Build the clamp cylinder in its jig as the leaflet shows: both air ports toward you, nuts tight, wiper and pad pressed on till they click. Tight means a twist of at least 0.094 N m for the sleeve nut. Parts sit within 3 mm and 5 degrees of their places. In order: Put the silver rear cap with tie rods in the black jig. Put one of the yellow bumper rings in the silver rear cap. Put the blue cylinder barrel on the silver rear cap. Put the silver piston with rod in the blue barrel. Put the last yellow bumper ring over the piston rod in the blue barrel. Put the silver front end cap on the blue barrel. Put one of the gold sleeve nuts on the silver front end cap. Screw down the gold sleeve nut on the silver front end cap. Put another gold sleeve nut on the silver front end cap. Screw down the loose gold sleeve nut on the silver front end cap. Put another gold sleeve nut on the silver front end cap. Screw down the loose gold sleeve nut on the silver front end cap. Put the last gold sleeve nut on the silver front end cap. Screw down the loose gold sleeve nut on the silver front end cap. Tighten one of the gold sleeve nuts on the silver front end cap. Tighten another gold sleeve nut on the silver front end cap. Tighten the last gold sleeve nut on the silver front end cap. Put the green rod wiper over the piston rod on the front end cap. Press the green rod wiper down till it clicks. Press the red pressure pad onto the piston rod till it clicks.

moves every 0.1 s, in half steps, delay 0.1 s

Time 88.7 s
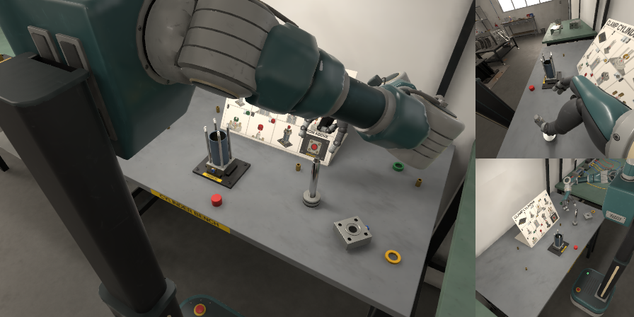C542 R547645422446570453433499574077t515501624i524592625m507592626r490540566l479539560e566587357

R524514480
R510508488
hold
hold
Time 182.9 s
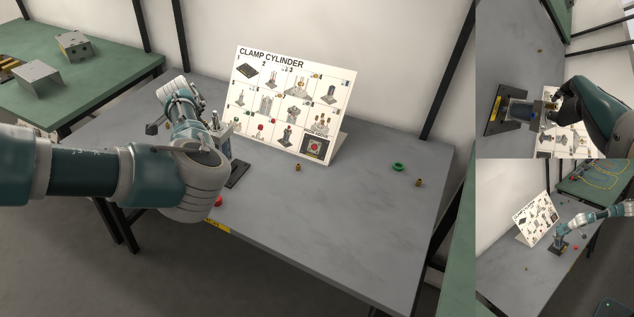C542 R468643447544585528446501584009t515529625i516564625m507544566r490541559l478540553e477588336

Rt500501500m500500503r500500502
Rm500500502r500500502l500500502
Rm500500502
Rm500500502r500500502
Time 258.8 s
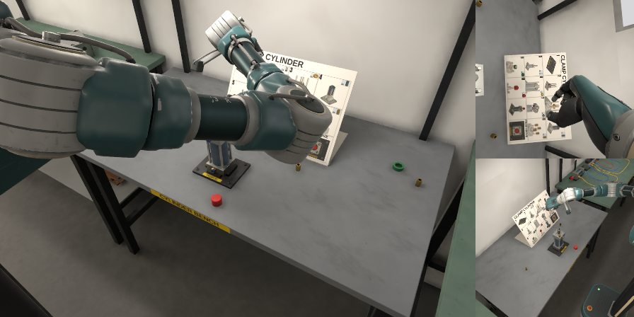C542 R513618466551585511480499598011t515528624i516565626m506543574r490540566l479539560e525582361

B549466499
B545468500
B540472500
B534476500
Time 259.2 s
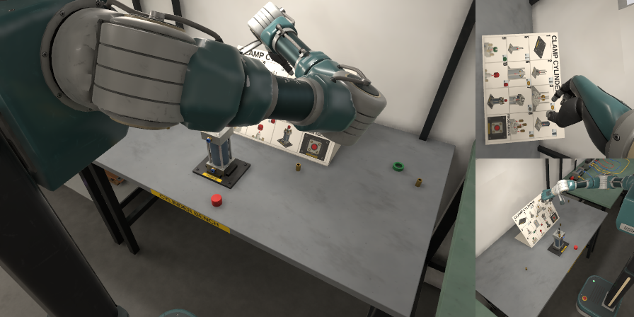C542 R535618475551586511480499598011t515528624i516565626m506543574r490540566l479539560e546582370

B528481500
B520485500
B512491500
hold
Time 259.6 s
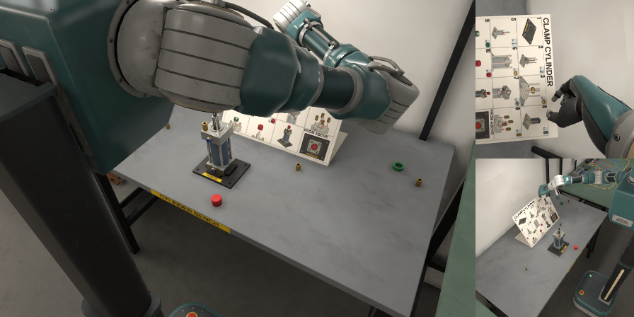C542 R546618480551586511480499598011t515528624i516565626m506543574r490540566l479539560e555582374

hold
hold
hold
hold
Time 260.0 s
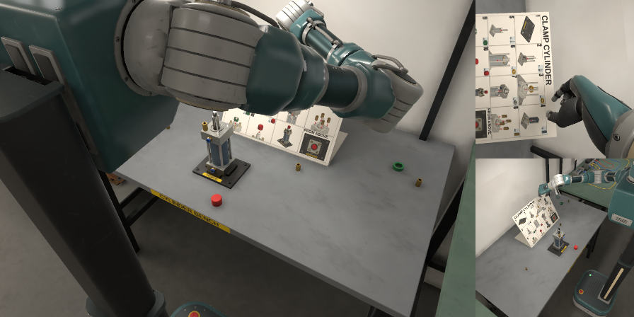C542 R546617480551585511480499598011t515528624i516565626m506543574r490540566l479539560e556582374

hold
hold
hold
R496498498i499500500
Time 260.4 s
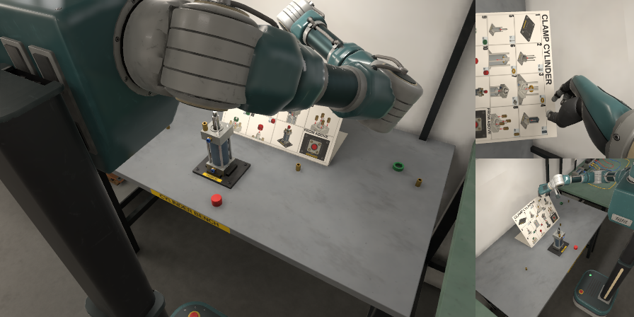C542 R547618480551585511480499598011t515528624i516565626m506543574r490540566l479539560e556582374

R496502494500502504500t500494500i499506500
R496506486498504512500
R496514472496510522500
R497526460495514532500m500500501
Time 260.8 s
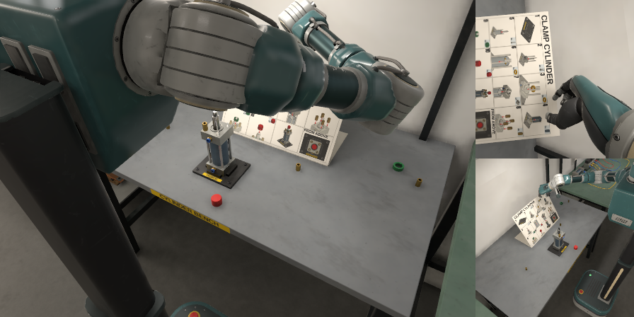C542 R547619478546588509482499598018t515523624i515570626m506543574r490540566l479539560e556582373

R495542448495518542500
R495558440495520550500
R495570434497522552500
R495580434499522554500
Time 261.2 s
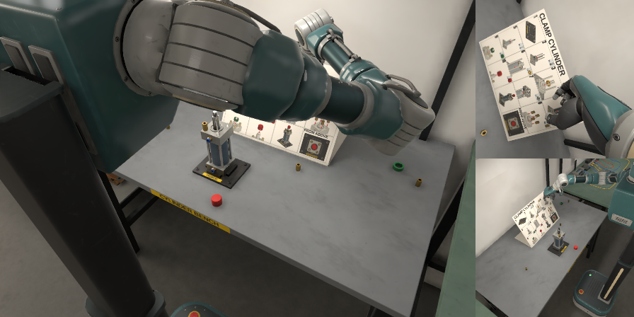C542 R545630466514599502497499600020t515522624i515571626m506543575r490540566l479539560e558588361

R495588434501522552500
R497592438503520550500
R495598440503520546500
R495602446505518544500
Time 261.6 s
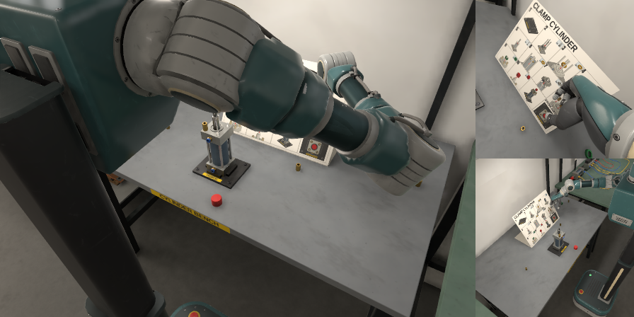C542 R544649453479598503512499599020t515522624i515571626m506543575r490540566l479539560e557595345

R495606452505516538500
R497604460506512530500
R496594470506510520500
R496580480504508514500
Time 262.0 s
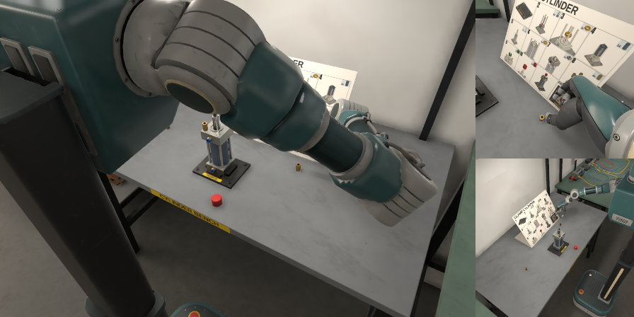C542 R543669445459591509521499598020t515522624i515571626m506543575r490540566l479539560e551602339

R494558488502504508500e482518506
R496536494502502504500
R496518496
hold
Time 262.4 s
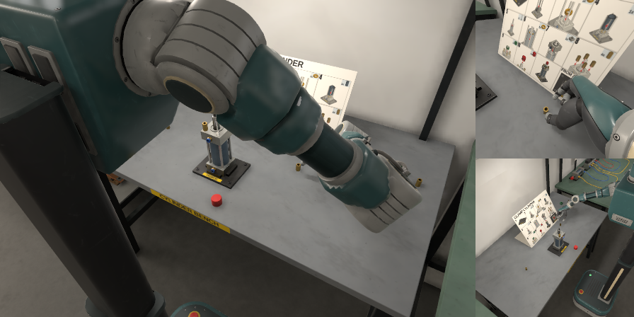C542 R543678444455588512523499597020t515522624i515571626m506543575r490540566l479539560e548605340

hold
hold
hold
R496504502500498500500
R494510502500496500500
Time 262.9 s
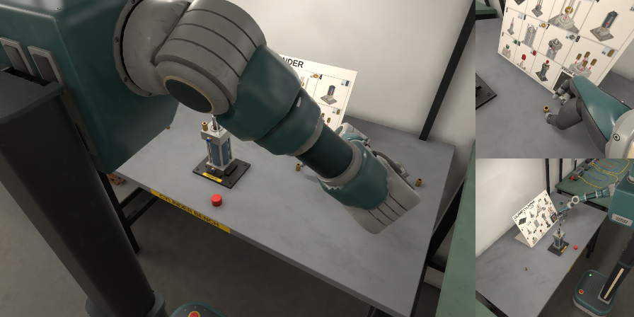C542 R543679444455589511523499597020t515522624i515571626m506543575r490540566l479539560e548605340

R488522504500494500500
R486530504500494500500
R484532504
R486528502500498500500
